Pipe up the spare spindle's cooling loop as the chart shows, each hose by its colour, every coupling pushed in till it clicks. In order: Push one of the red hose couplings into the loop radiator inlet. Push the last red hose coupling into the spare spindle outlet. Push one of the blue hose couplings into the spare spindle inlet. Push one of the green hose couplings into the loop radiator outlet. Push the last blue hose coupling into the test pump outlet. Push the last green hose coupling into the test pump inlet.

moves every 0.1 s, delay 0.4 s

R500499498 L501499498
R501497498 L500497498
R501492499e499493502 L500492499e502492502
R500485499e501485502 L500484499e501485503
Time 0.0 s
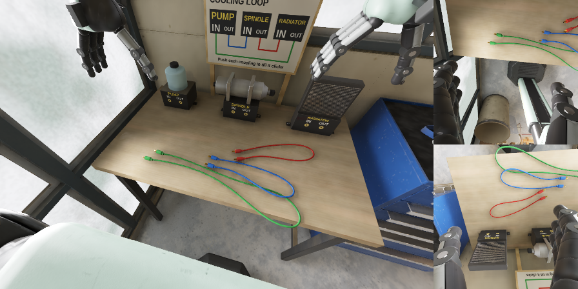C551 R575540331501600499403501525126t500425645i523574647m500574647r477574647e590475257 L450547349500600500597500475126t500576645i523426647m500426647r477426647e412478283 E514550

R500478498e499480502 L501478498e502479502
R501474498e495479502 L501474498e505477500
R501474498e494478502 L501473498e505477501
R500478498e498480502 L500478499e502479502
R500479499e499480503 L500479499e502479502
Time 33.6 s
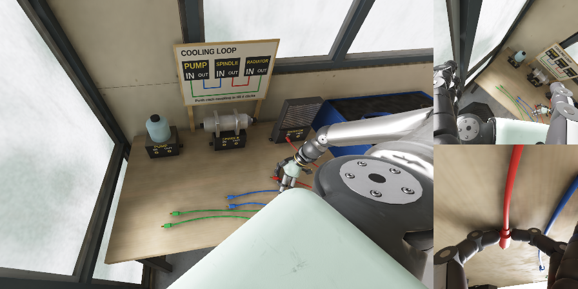C549 R576677351462592495497493400013t500483629i523601631m500514631r477603629e626551312 L439485225470562573570462561126t500576645i523426647m500426647r477426647e450504127 E464549

Ri500493505r500494505
Rr500494504
hold
Rr500497502
Rr500496503
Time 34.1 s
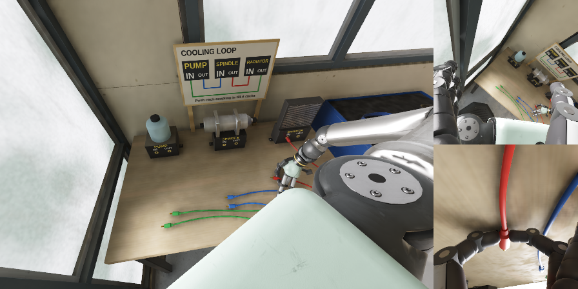C549 R577677351462592494497492400009t500484628i523599632m500511629r477594636e626551312 L439485225470562573570462561126t500576645i523426647m500426647r477426647e450504127 E464549

Ri500505496r500507495
Ri500509492r500507495
Ri500511490r500505496
Ri500504496r500505496
Ri500498501r500505496
Ri500496504r500505496
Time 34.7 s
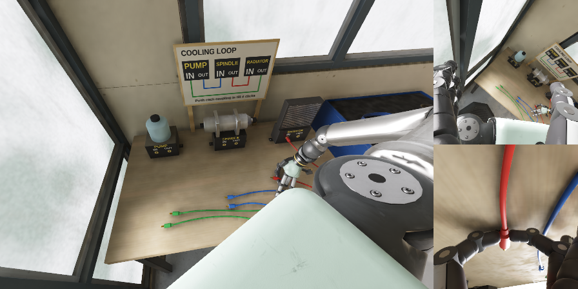C549 R577677351462592494497492400009t500484628i523601631m500511629r477591639e626551312 L439485225470562573570462561126t500576645i523426647m500426647r477426647e450504127 E464549

Rr500505496
hold
hold
hold
R499491499
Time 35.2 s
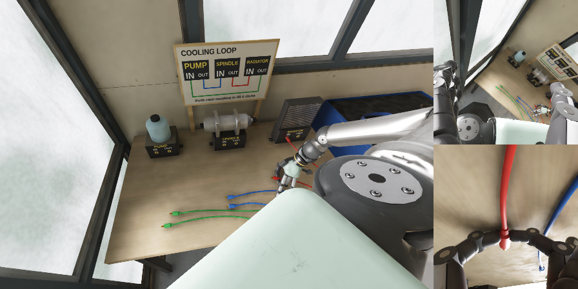C549 R577677351462592495497493400009t500485628i523604627m500511629r477594636e626551312 L439485225470562573570462561126t500576645i523426647m500426647r477426647e450504127 E464549

R499481499499501500500
R499475499499505500500
R497473500499510500500
R489470505499516499500
R479469512500521499500
R467479521499526499500e501507501
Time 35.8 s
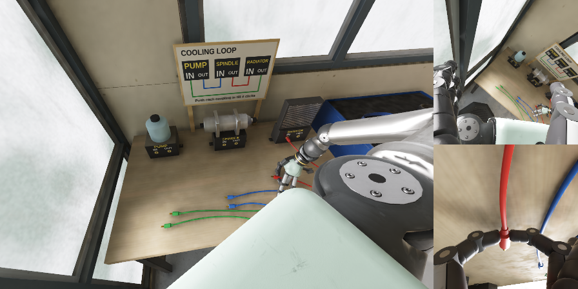C549 R577672351462592495495492400009t500485628i523604628m500511630r477596635e628549307 L439485225470562573570462561126t500576645i523426647m500426647r477426647e450504126 E464549

R456489529499530499500
R450496533499532499500
R449499533499532499500
R450500532499531500500
R453501531499531500500
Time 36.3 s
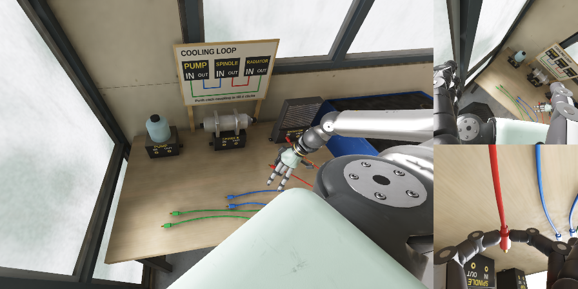C549 R566659359464593508458492410009t500485628i523604628m500511630r477596635e629550306 L439485225470561573570462561126t500576645i523426647m500426647r477426647e449504127 E464549

R461506528499528500500
R470512525499523500500
R481515520499517499500
R490515514500511499500
R496514510500505500500
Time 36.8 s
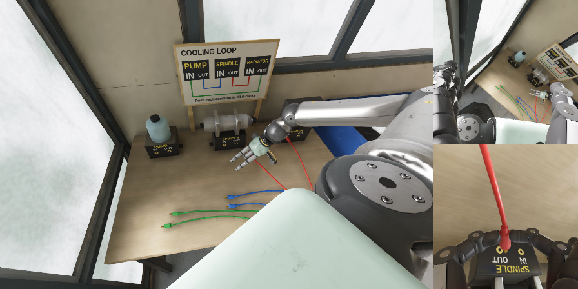C549 R540659377475594524415491448009t500485628i523604628m500511630r477596635e613555329 L439485225470562573570462561126t500576645i523426647m500426647r477426647e450504126 E464549

R498512507
R499507503
hold
R500499499
hold
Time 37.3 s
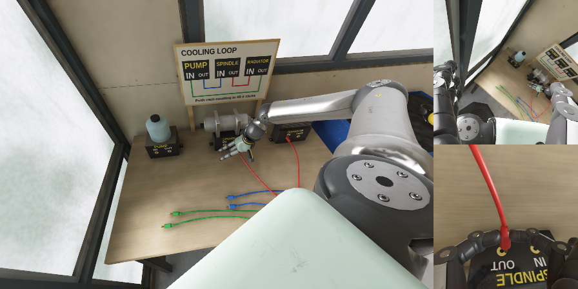C549 R533668386482595527405491469009t500485628i523604628m500511630r477596635e602559338 L439485225470562573570462561126t500576645i523426647m500426647r477426647e450504126 E464549

hold
hold
R501499499
R501498499
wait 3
R500499500500502500500
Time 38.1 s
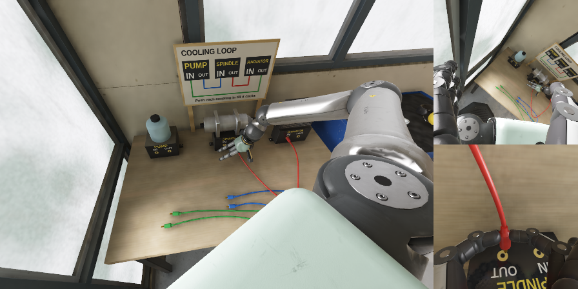C549 R533669387482595527405491469009t500485628i523604628m500511630r477596635e602559338 L439485225470562573570462561126t500576645i523426647m500426647r477426647e450504126 E464549

R499500502500503500500
R499500504500503500500
R499499504501504500500
R498499504501504500500
R498500504500504500500e493498505
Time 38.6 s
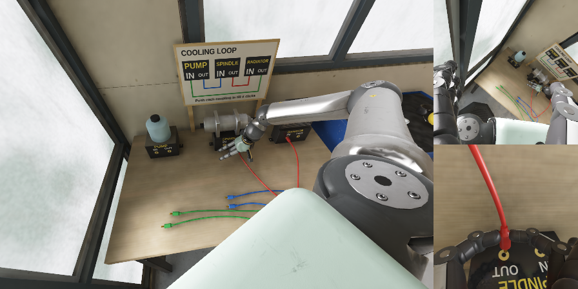C549 R533669387483595528405491471009t500485628i523604628m500511630r477596635e602559339 L439485225470562573570462561126t500576645i523426647m500426647r477426647e450504126 E464549

R499499504
R499498504500501500500
R500499503
R499499503
R499499503
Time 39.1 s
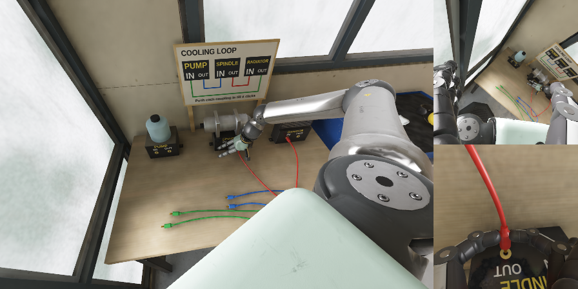C549 R532670390484594529403491477009t500485628i523604628m500511630r477596635e599559340 L439485225470562573570462561126t500576645i523426647m500426647r477426647e450504126 E464549

R499498502
R499497502
R499496503
hold
R499496504
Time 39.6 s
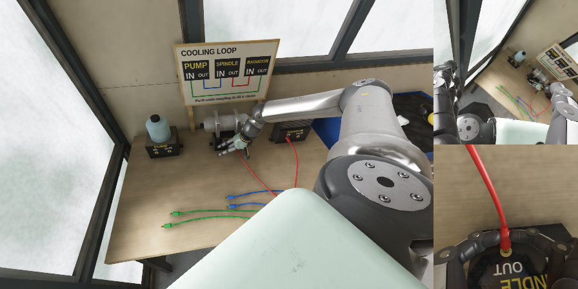C549 R532670392485595529403491477009t500485628i523604628m500511630r477596635e598559341 L439485225470562573570462561126t500576645i523426647m500426647r477426647e450504127 E464549

R499496504
R499496506501498500500
R498496508
R498496509501499501500
R497496511
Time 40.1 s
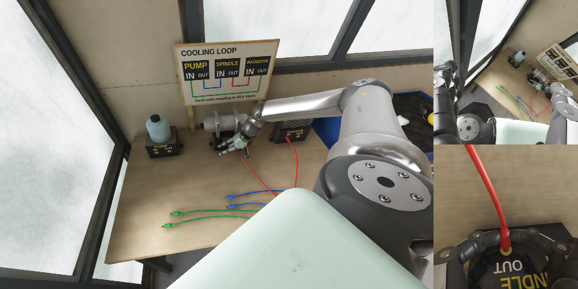C549 R532669392485595528403491477009t500485628i523604628m500511630r477596635e598559341 L439485225470562573570462561126t500576645i523426647m500426647r477426647e450504127 E464549

R497496512
R497496513
R497496515
R497496515
R497496515
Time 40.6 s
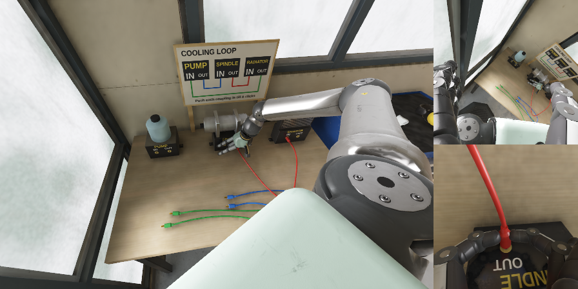C549 R532669394484595528404491475009t500485628i523604628m500512630r477596635e598559342 L439485225470562573570462561126t500576645i523426647m500426647r477426647e449504127 E464549

R497496514
Rr500505496
hold
hold
R498497512501501501500r500505496
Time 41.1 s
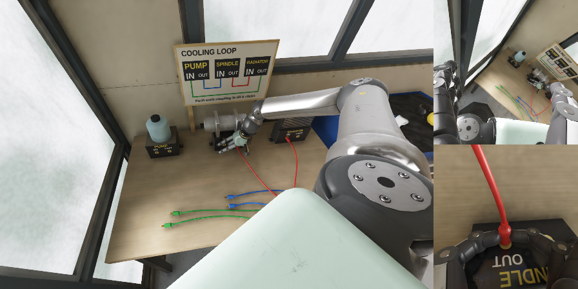C549 R532669396484595528404491474009t500485628i523604628m500512630r477597634e597559343 L439485225470561573570462561126t500576645i523426647m500426647r477426647e450504127 E464549

R498497514501499501500r500505496
R498496516501498500500r500504496
R498496516501499500500
R498496515r500504496
R498497515
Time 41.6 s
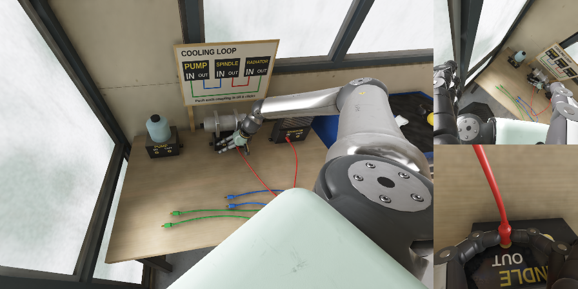C549 R532668397483595527404491473009t500485628i523604628m500512630r477602630e597559343 L439485225470561573570462560126t500576645i523426647m500426647r477426647e450504127 E464549

Rr500504495
Rr500504496
Rr500504496
R498497513
R499498508
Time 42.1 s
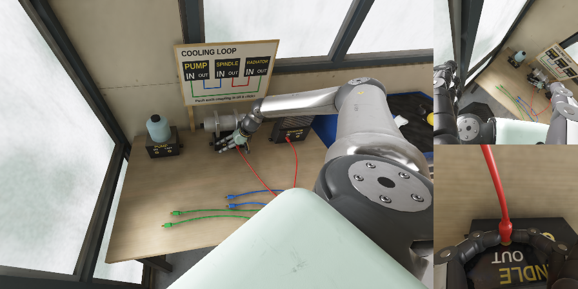C549 R532668398483595527405492471009t500485628i523604628m500512630r477605627e596559344 L439485225470561573570462560126t500576645i523426647m500426647r477426647e450504128 E464549

R499499502r500497503
R499499501
Rr500495505
R500499502r500494505
Rr500493506
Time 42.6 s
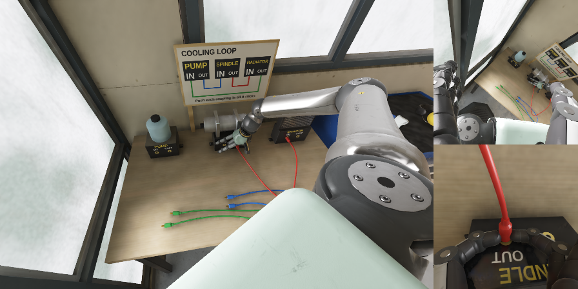C549 R532668397483595528404492472009t500485628i523604628m500512630r477608624e597559343 L439485225470562573570462561126t500576645i523426647m500426647r477426647e450504127 E464549

Rr500493507
Rt500509494m500485491r500496503
Rt500503498m500494497r500499501
Rt500499500m500500501r500501499
Rm500501500
Rt500499500
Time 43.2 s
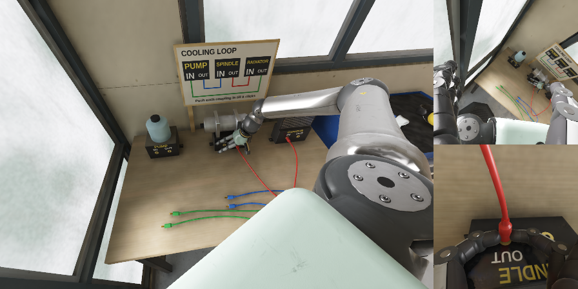C549 R532668397483594528405491471009t500485628i523604628m500512630r477604627e597559342 L439485225470562573570462561126t500576645i523426647m500426647r477426647e450504127 E464549

Rt500499500m500501500
Rt500496500m500503500
Rt500493501m500506500r500499501
Rt500492501i500499501m500507500r500498502
Rt500493501m500504500r500497503
Rm500501500r500497503
Rt500496501r500496503
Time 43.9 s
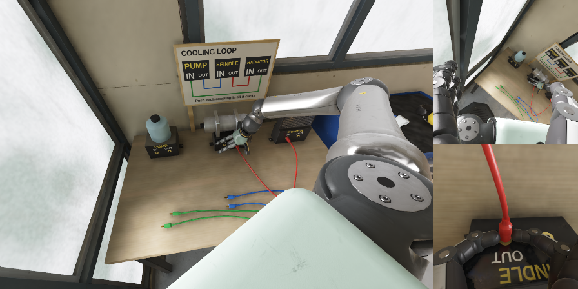C549 R532668397483595528405491471015t500483628i523604628m500515630r477605626e597559342 L439485225470562573570462561126t500576645i523426647m500426647r477426647e450504127 E464549

Rr500496503
Rr500496503
Rt500499501r500496504
hold
Rt500500501
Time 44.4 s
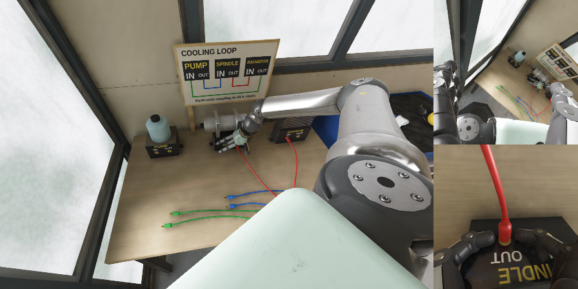C549 R531668397483594528405491471026t500476628i523603629m500520630r477604628e597559342 L439485225470562573570462561126t500576645i523426647m500426647r477426647e450504127 E464549

Rt500500501
Rt500501501
Rt500501501
hold
R500500502t500501501
R501500497502502500500
R502500491504504500500t500501500r500496504
R502501487504505500500
R501500487504505500500t500501499r500500499
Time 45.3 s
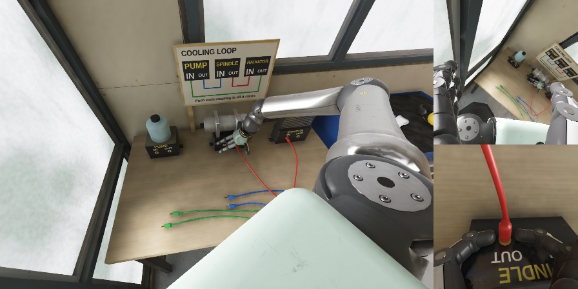C549 R531668397483594528405491471025t500477630i523603629m500520630r477603629e597559342 L439485225470562573570462561126t500576645i523426647m500426647r477426647e450504127 E464549

R501499491r500502498
Rr500504497
Rr500503498
Rr500503497
Rt500502500m500499501
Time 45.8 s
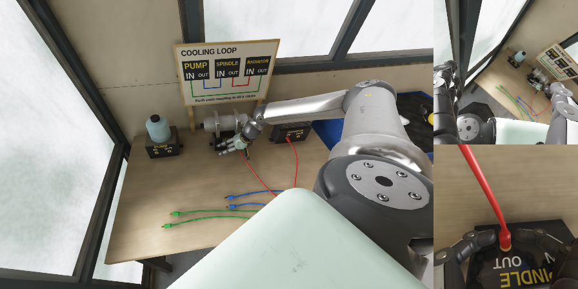C549 R532668392485592535403493478024t500478629i523603629m500520630r477599633e600559340 L439485225470562573570462561126t500576645i523426647m500426647r477426647e450504126 E464549

Rt500505500m500495501
Rm500495500
Rt500504500m500494500
Rt500503500m500494500
Rt500498500m500495500
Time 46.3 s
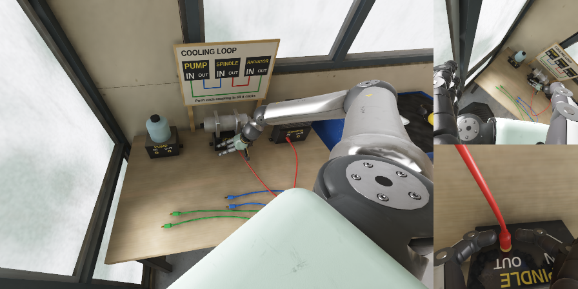C549 R532669392485592535403493478021t500480629i523603629m500519631r477600632e600559339 L439485225470562573570462561126t500576645i523426647m500426647r477426647e450504126 E464549

Rt500499499m500499499
Rt500505497i500497502m500492495r500502499
R500499499t500511493i500494505m500484489r500499501
Rt500514491i500494505m500480486r500495504
Rt500512492i500494505m500481487r500494505
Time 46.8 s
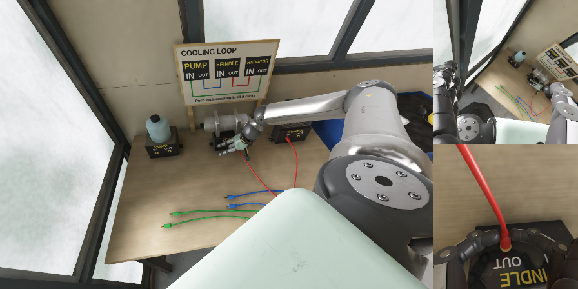C549 R532668392485592535403493477013t500482629i523603629m500512631r477599632e600559340 L439485225470562573570462561126t500576645i523426647m500426647r477426647e450504126 E464549

Rt500514493i500494505m500480487r500493505
Ri500493505m500479487r500494505
Ri500493504r500495504
Rt500513492i500493504m500478486r500494504
Ri500493504m500478485r500497502
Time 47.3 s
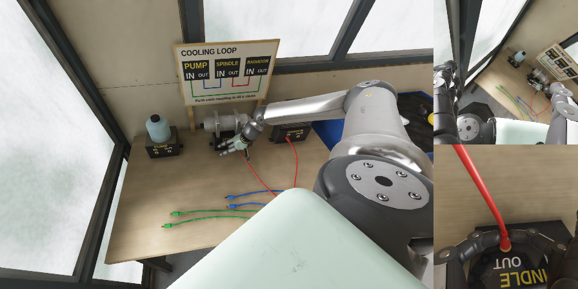C549 R532668392485592535403493477009t500484628i523595636m500511630r477594636e600559340 L439485225470562573570462561126t500576645i523426647m500426647r477426647e450504126 E464549

Ri500493504r500499500
Ri500493504
hold
hold
R500499501
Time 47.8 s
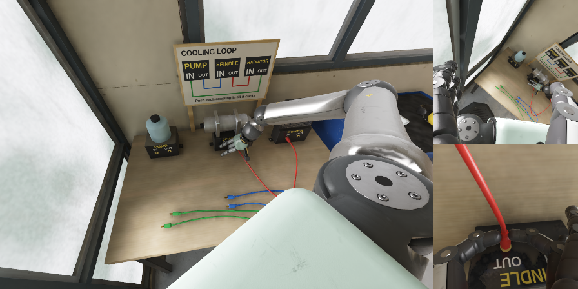C549 R532668392485592535403493477008t500485629i523584642m500511631r477585642e600559340 L439485225470562573570462561126t500576645i523426647m500426647r477426647e450504126 E464549

R499498503
R499498505
R499497507
R498497509
R498497510
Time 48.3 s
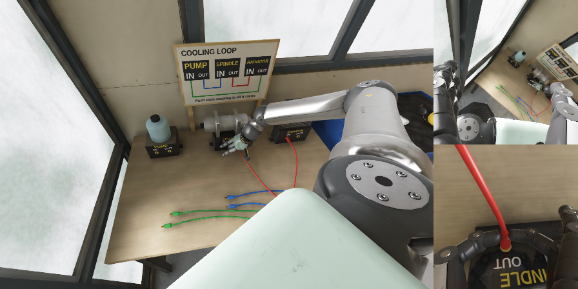C549 R532668392485593535403493477008t500485629i523579645m500511631r477584643e600559340 L439485225470562573570462561126t500576645i523426647m500426647r477426647e450504127 E464549

R498496511
R498496512
R498496512
R497495514
R497495515
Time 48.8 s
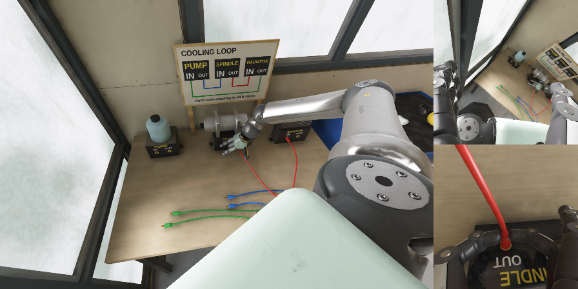C549 R532668394485593534403493477008t500485628i523579645m500511631r477584643e599560341 L439485225470562573570462561126t500576645i523426647m500426647r477426647e450504127 E464549

hold
hold
R499497507
R499498500
R500498499
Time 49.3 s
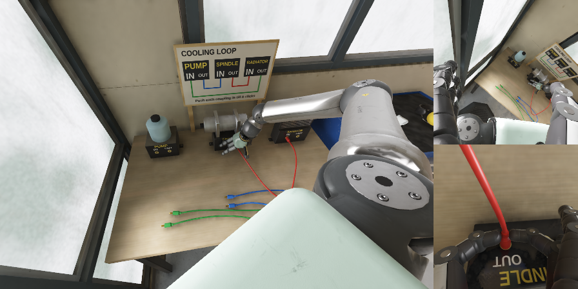C549 R532668395485593534403493476008t500485628i523579645m500511631r477584643e598560342 L439485225470561573570462560126t500576645i523426647m500426647r477426647e450504128 E464549

R500498499
hold
R499498500
Rt500510494i500499500m500483489r500506496
Rt500504498i500499500m500494497r500502499
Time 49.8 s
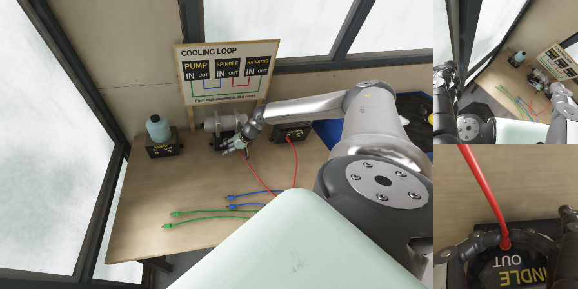C549 R532668393485592535403493477008t500485628i523579645m500511631r477583643e600560340 L439485225470562573570462561126t500576645i523426647m500426647r477426647e450504126 E464549

R500498501t500499500i500501500m500500501r500501500
Ri500501500m500501500
Rt500499500r500498501
Rt500499499m500500499r500502499
Rt500497500i500504498m500503500r500503498
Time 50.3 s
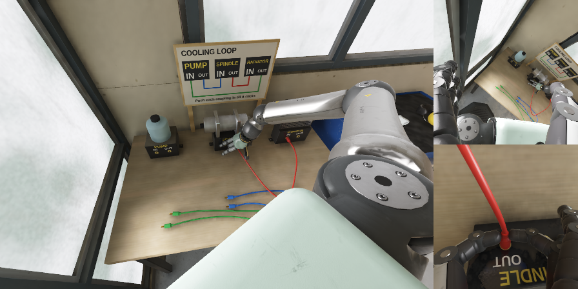C549 R532668393485592535403493477009t500485629i523579645m500512631r477584643e600560340 L439485225470562573570462561126t500576645i523426647m500426647r477426647e450504126 E464549

Rt500492501i500510494m500508499r500506497
Rt500493500i500513492m500509499r500512491
Rt500497500i500513492m500505499r500517487
Ri500513491m500501500r500515488
Rt500501500i500509492r500508493
Ri500506495r500502498
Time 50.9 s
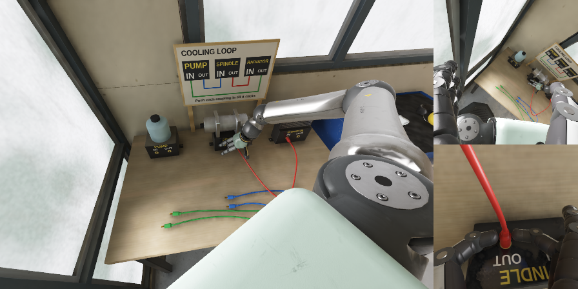C549 R532668393485592535403493477023t500478629i523588640m500519630r477589640e600560340 L439485225470562573570462561126t500576645i523426647m500426647r477426647e450504126 E464549

Ri500504497
R500498498r500502498
R500491494
R500483490
R500480487500496500500
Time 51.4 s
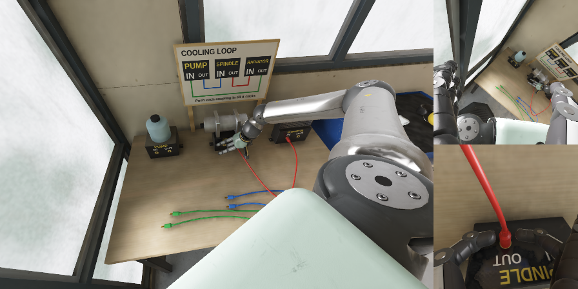C549 R532668394485592535403493477024t500478628i523600631m500520630r477601631e600560340 L439485225470562573570462561126t500576645i523426647m500426647r477426647e450504126 E464549

R501480485500491499500
R500480479500484499500
R497480471500479500500
R495486460500473500500
R493492450500468500500
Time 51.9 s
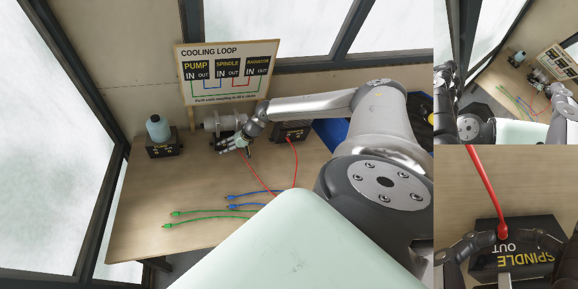C549 R532661388483593534404493471024t500478628i523601631m500520630r477601631e605557337 L439485225470562573570462561126t500576645i523426647m500426647r477426647e450504126 E464549

R491497445500465500500
R489499443500463500500
R488500443500463500500
R489501444500463500500
R489503446499464500500
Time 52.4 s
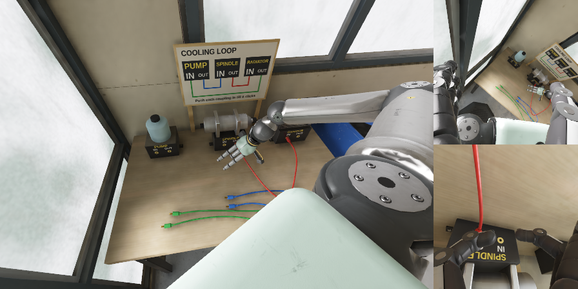C549 R529654366468592521433494426024t500478628i523601631m500520630r477601631e615554327 L439485225470562573570462561126t500576645i523426647m500426647r477426647e449504127 E464549

R490507451499467499500
R492515463500471499500
R495523476500477500500
R497523487499484500500e486506515
R499520494500490500500
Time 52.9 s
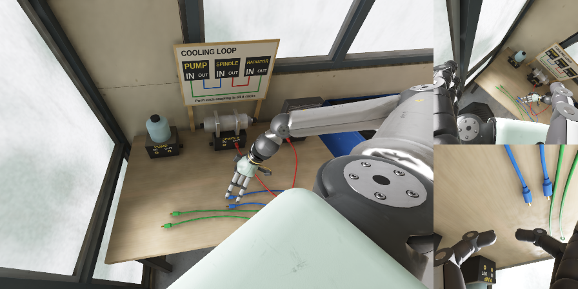C549 R523656336462593497494494400024t500478628i523601631m500520630r477601631e616555326 L439485225470562573570462561126t500576645i523426647m500426647r477426647e449504127 E464549

R499517499500495500500
R501516499
R500509499
hold
hold
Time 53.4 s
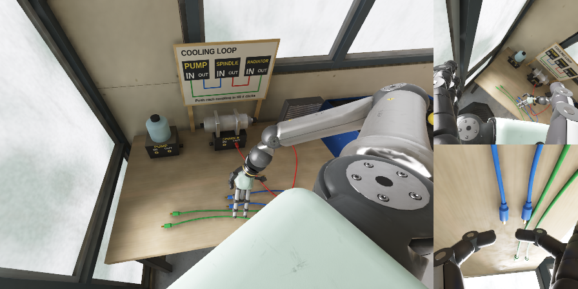C549 R522667329465593486521493403024t500478628i523601631m500520630r477601631e609558333 L439485225470562573570462561126t500576645i523426647m500426647r477426647e450504126 E464549

R500499500
R501501500499498501500
R501504501496497503500
R502505501495496503500
R502505501496496503500
R501504500497498502500
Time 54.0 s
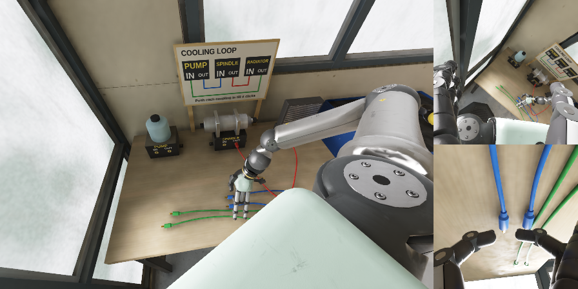C549 R522670329465592485522493403024t500478628i523601631m500520630r477601631e608559334 L439485225470562573570462561126t500576645i523426647m500426647r477426647e450504127 E464549

R500504499
R500503500
R500503500
R500504500
R500504500
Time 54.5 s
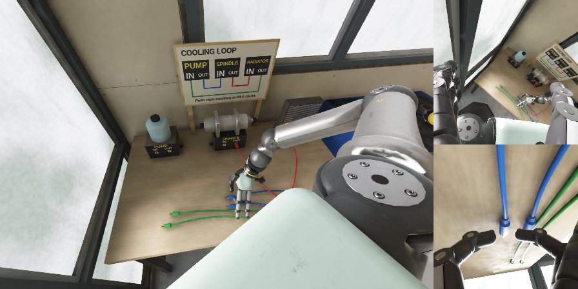C549 R523673329462589477528487405024t500478628i523601631m500520630r477601631e607560334 L439485225470562573570462561126t500576645i523426647m500426647r477426647e450504126 E464549

R500502501
R499501502
R499500503
R499500503
R499501503
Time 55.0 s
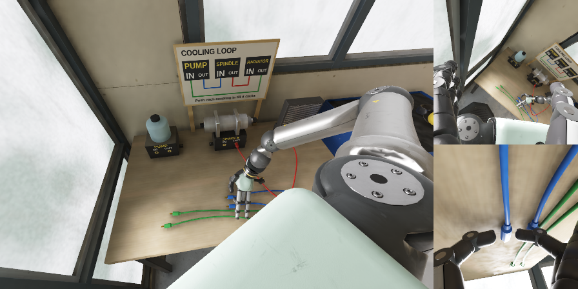C549 R523675329462589477527487405024t500478628i523601631m500520630r477601631e606561335 L439485225470562573570462561126t500576645i523426647m500426647r477426647e450504127 E464549

R499502503
R500502501
R500502499
hold
R500501499
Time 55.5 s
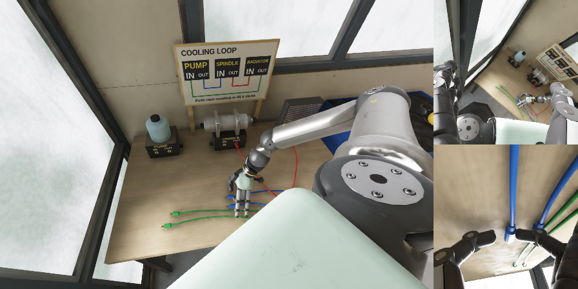C549 R522676331462589477527487405024t500478628i523601631m500520630r477601631e605561336 L439485225470562573570462561126t500576645i523426647m500426647r477426647e450504127 E464549

R500502499
R500502499
R500499499t500500501
Rt500500502
hold
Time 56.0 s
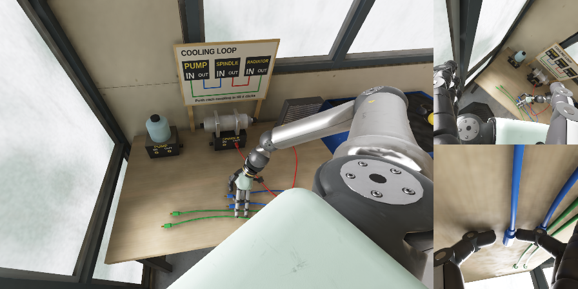C549 R522677332462589477527487405024t500478628i523601631m500520630r477601631e605561336 L439485225470562573570462561126t500576645i523426647m500426647r477426647e450504127 E464549

hold
hold
hold
R501500496500503500500t500502500m500498500r500502498
R501500493500505500500t500505500m500495500
R501500494
